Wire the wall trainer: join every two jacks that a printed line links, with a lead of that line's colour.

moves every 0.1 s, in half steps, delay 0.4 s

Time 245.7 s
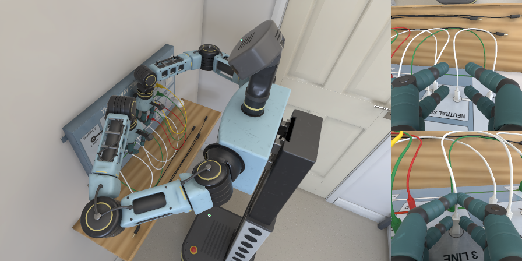C547 R454690436488599491458486410000t519495630i519505631m481510631r481488631e523639486 L454677392500599515456514411020t518519631i519482631m481482631r481519631e456648311

Rm500500501
Rm500499500r500501500
Rr500501500
hold
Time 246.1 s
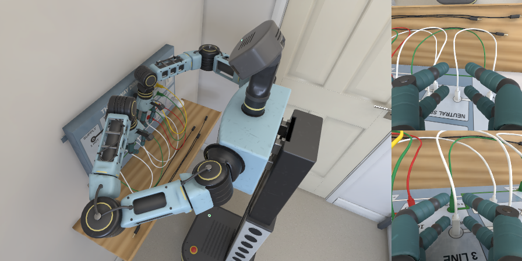C547 R454690436488599491458486410017t519483631i519516631m481518631r481482631e523639486 L454677391500599515456514411020t518519631i519482631m481482631r481519631e456648311

R504496500
R506486500
R512468500
R522458493500506500500e504476504 L506510496500494500500
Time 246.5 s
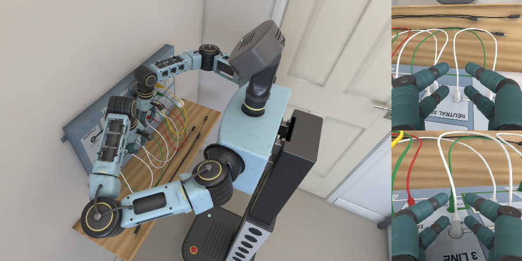C547 R454690436488599491458486410020t519482631i519518631m481518631r481482631e523639486 L454677392500599515456514411020t518519631i519482631m481482631r481519631e456648311

R537462477500514498500 L510532486500486498500
R551478459500526498500 L517560476498476498500
R567494446500536496500 L521590465498466498500
R577512442498544494500 L525608461496458496500
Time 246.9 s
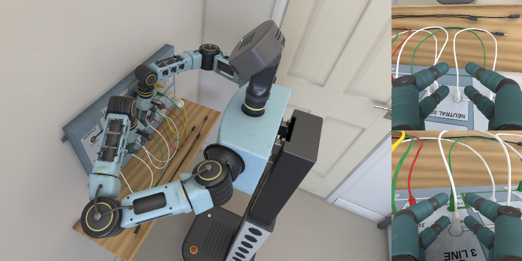C547 R455688436488599491458486410020t519482631i519518631m481518631r481482631e524638486 L454677391500599515456514411020t518519631i519482631m481482631r481519631e456648311

R581530446498546494500 L527618457496454496500
R583550456498548494500e504514506 L527620457496454496500
R583566466498548494500 L529620457496454496500
R585580476498548494500 L531614457496452496500
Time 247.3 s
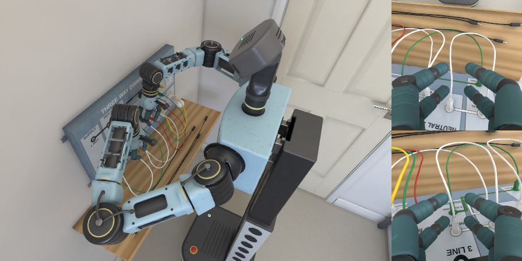C547 R462684431487599492447487416020t519482631i519518631m481518631r481482631e525635487 L456686389499599515466513407020t518519631i519482631m481482631r481519631e458651307

R584592486498548494500 L535608457496452496500
R586602494498548494500 L537600457496452498500
R586608506498548494500 L535594455496452498500
R586608516498546494500 L535584453496452498500
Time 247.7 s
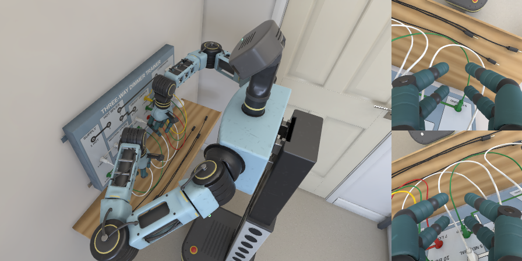C547 R475691422488599495426488434020t519482631i519518631m481518631r481482631e526637488 L460706381498599512492512401020t518519631i519482631m481482631r481519631e463658299

R583608528498546494500 L533574451496454496500
R583606538498546494500e559546528 L529564451496454496500
R583604550500546494500 L525558449496454496500
R578596564500544494500 L519550446496454498500
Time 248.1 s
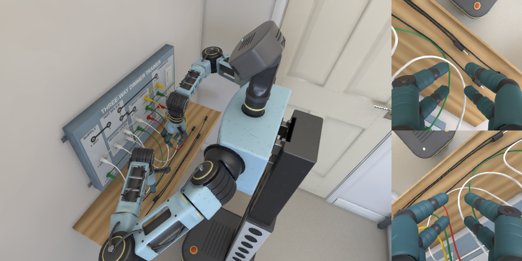C547 R489707421490600497410490457020t519482631i519518631m481518631r481482631e529645490 L465724374497600509520510403020t518519631i519482631m481482631r481519631e469662293

R576588580500544494500 L511542444496456498500
R570576594500544496500 L501534442496456498500
R563566606500544496500 L491528444496456496500
R551554617500542496500 L477524445496456496500
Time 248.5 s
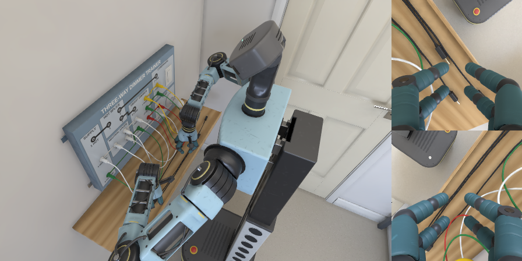C547 R504727428494600499401493485020t519482631i519518631m481518631r481482631e542655496 L470737364497600506549507413020t518519631i519482631m481482631r481519631e475663286

R539544625500540494500 L461520451496456496500
R521532625500538494500e576468516 L449516461496456496500
R499522614500536496500 L439514474496460498500
R486514590500532498500 L440512488498466498500
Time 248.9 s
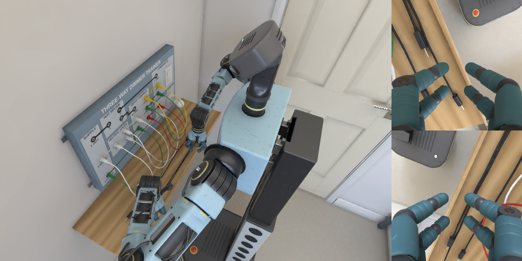C547 R514739441496600499400496508020t519482631i519518631m481518631r481482631e556657501 L471742356498600504567504426020t518519631i519482631m481482631r481519631e478661283

R478510559502524498500 L452510499498476500500
R483506532502514498500 L470506503500484500500
R490502514 L486502504
hold
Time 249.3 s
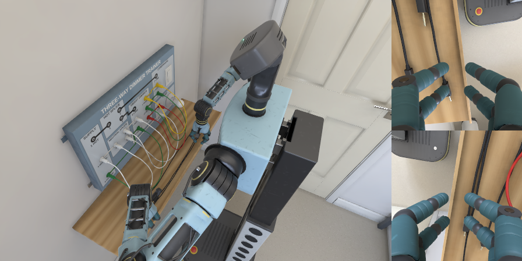C547 R519745461499600499405499530020t519482631i519518631m481518631r481482631e570652504 L463745349500600501584501445020t518519631i519482631m481482631r481519631e479659281

hold
hold
R506514496496498502500t500501500r500501500 L498510496502494500500
R510528496494496504500t500506498i500489496m500489496r500512496 L494520492504488498500
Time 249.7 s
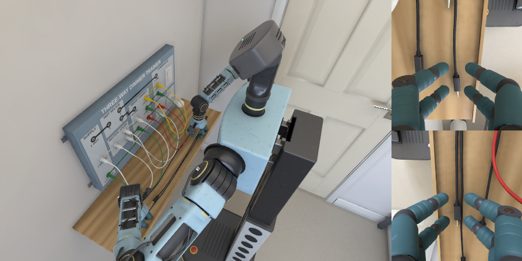C547 R515747469500600500408500540020t519482631i519518631m481518631r481482631e571652504 L456747349500600500589500455020t518519631i519482631m481482631r481519631e477660282

R510536496t500503500i500498500m500497500r500502500 L494534490504486498500e498504504
R508532496496498502500t500509497i500485494m500485494r500515494 L496542492504488498500
R510520494t500498501i500503501m500502501r500498501 L498538494
R514510494t500498502i500504502m500504502r500496502 L500528496
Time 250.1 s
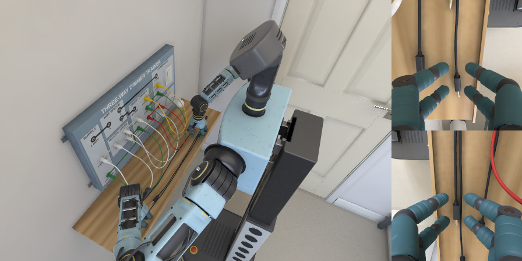C547 R515747469500600500408500540020t519482631i519518631m481518631r481482631e570652504 L456747349500600501590500456020t518519631i519482631m481482631r481519631e477660282

R520504491t500496502m500508504 L502514498
R522502491m500506503
Rm500505502 L502502500
Rr500499500 Lm500501500
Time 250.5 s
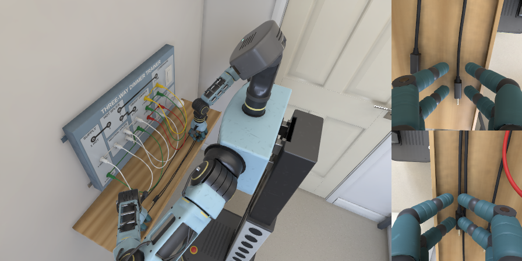C547 R517753469499600497408500538006t519487630i519510628m481509628r481491629e571654504 L455754348501600503593500463020t518519631i519482631m481482631r481519631e477662283

R506508498494500490500m500500501
R504508500491500480500m500499501
R502510500487500474500m500498501 Lm500501501r500499501
R502512500487500472500m500497501
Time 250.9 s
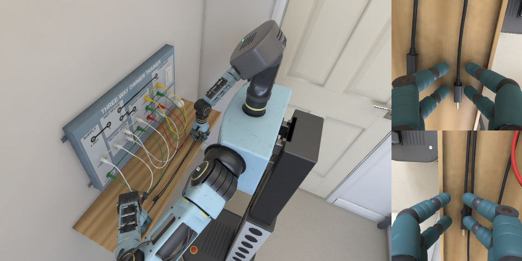C547 R519752468498600497408499538014t519485631i519515631m481518631r481485631e572653504 L455755348501600503593500463020t518519631i519482631m481481631r481518631e477662284

R504514498489500478500m500497501
R506514498m500497501
R504514500m500497501
R496512502m500499502
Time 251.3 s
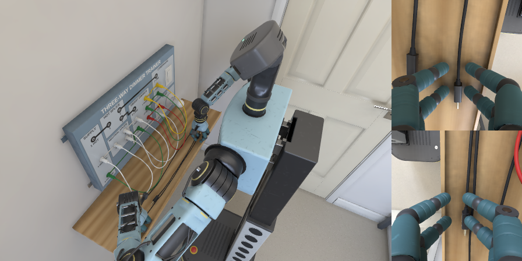C547 R519752468507600494408509538014t519485631i519515631m481518631r481485631e568654503 L455755348501600503593500463020t518519631i519482631m481482631r481518631e477662284

R488506506498502498500
R486506506m500504503
R490504506m500506503
R494500504500500502500m500503501
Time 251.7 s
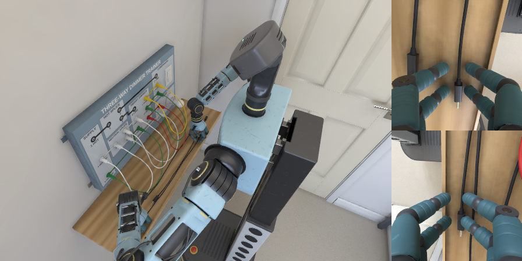C547 R518753468514599491409517537014t519485631i519515631m481512630r481485631e565655503 L455755348501600503593500463020t518519631i519482631m481482631r481518631e477662284

R500502500506500516500m500504500
R504506498511500528500 Lm500500499
R506508496511500530500m500504500e530490505 Lr500498499
R504506496509500522500e520494503
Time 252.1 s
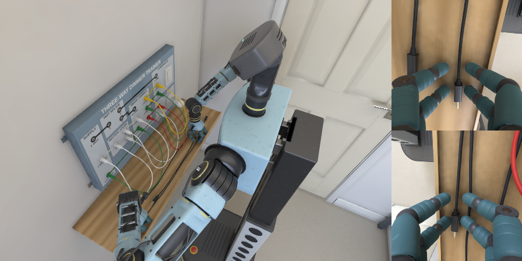C547 R516754469515598490409518538014t519485631i519515631m481513632r481484631e564655503 L455755348501600503593500463020t518519631i519482631m481482632r481518632e477662284

hold
hold
Lm500500501
hold
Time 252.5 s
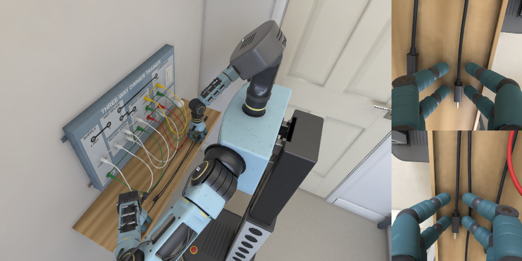C547 R516755469504600495408505538014t519485631i519515631m481515631r481484631e568655503 L455755348501600503593500463020t518519631i519482631m481482631r481518631e477662284

Lm500499501r500500501
hold
Rt500505500i500496500m500496500r500505500 Lt500495500i500505500m500504500r500496500
Lr500496500
Rt500505500i500496500m500495500r500505500 Lt500494500i500505500m500505500r500495500
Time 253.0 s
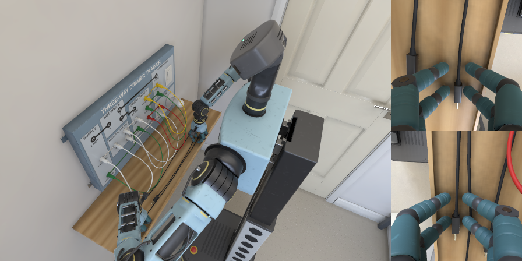C547 R516755469499600497408500539014t519485631i519515631m481516631r481484631e569654503 L455755348501600503593500463020t518519631i519482631m481483631r481517631e477662284

Rt500505500i500496500m500495500r500505500 Lt500494500i500505500m500505500r500495500
Rt500505500i500496500m500500499r500501500 Lt500495500i500505500m500505500
R500504500t500505500i500496500m500500499 Lt500494500i500505500m500505500r500495500
Rt500505500i500496500 Lt500494500i500505500m500499500r500499500
Rt500505500i500495500 Lt500494500i500505500m500499500
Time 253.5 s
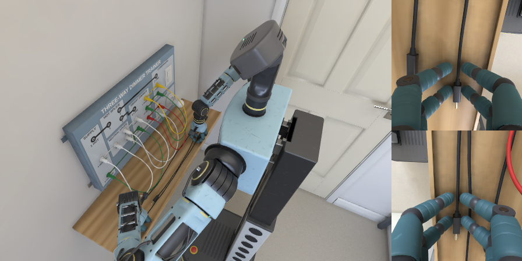C547 R516755469499600497408500539004t519491631i519511631m481513631r481487632e569654503 L455755348501600503593500463008t518512631i519487631m481487631r481514631e477662284

Rt500506500m500501500 Lt500494499i500505500r500500499
Ri500493499 Lt500494499i500506500
Ri500492499 Li500507499
Rt500505498i500495498m500499500r500502499 Lt500495498i500506497m500504499r500497499
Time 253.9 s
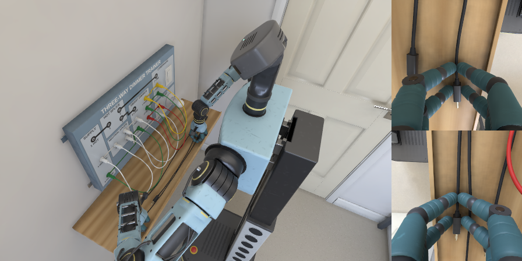C547 R516755469499600497408500539000t519495632i519509631m481513631r481487631e569654503 L455755348501600503593500463000t518506632i519492631m481488631r481514632e477662284

Rt500510495i500488494m500491497r500509496 Lt500490495i500514493m500512495r500488496
Rt500515492i500481490m500484494r500516493 Lt500485492i500521489m500519492r500482493
Rt500517491i500476487m500480491r500520491 Lt500484491i500523487m500520490r500480491
Ri500477487
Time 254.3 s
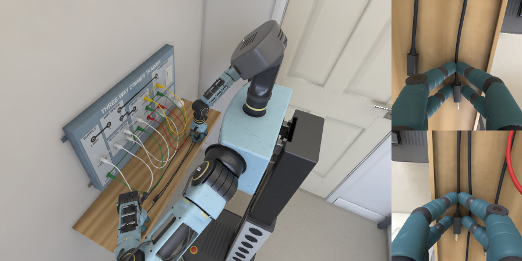C547 R516754469499600497408500538000t519495633i519508633m481515631r481487631e569654503 L455755348501600503593500463000t518505633i519492633m481487631r481514631e477662284

hold
hold
R502498500 L502498500
R502492500 L502490500
